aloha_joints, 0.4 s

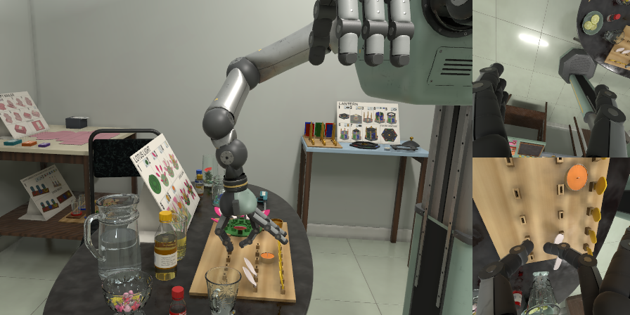R joints 63 29 -102 96 -70 -17 -12, 380 -114 93, -16 3 -99, -97 21 16, 14, tips 0 -36 145, 23 101 130, 0 -4 138, -23 103 129. L joints 4 134 5 124 -69 40 -138, 376 416 549, 0 0 -100, 0 -100 0, 126, tips 0 76 145, 23 -74 147, 0 -74 147, -23 -74 147. Torso joints 880. Base. Camera 537 823 530, -14 -97 -22, -99 13 3
[0.070, 2.332, 0.091, 2.157, -1.209, 0.705, -2.412, 1.00, 0.000, 0.076, 0.145, 0.023, -0.074, 0.147, 0.000, -0.074, 0.147, -0.023, -0.074, 0.147, 1.104, 0.499, -1.776, 1.679, -1.214, -0.299, -0.213, 0.11, 0.000, -0.036, 0.145, 0.023, 0.101, 0.130, 0.000, -0.004, 0.138, -0.023, 0.103, 0.129, 0.880, 0.000, 0.000, 0.000]

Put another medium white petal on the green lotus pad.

[0.070, 2.332, 0.091, 2.158, -1.209, 0.705, -2.411, 1.00, 0.000, 0.076, 0.145, 0.023, -0.074, 0.147, 0.000, -0.074, 0.147, -0.023, -0.074, 0.147, 1.081, 0.431, -1.777, 1.641, -1.212, -0.317, -0.183, 0.11, 0.000, -0.037, 0.145, 0.023, 0.103, 0.129, 0.000, -0.004, 0.137, -0.023, 0.102, 0.129, 0.880, 0.000, 0.000, 0.000]
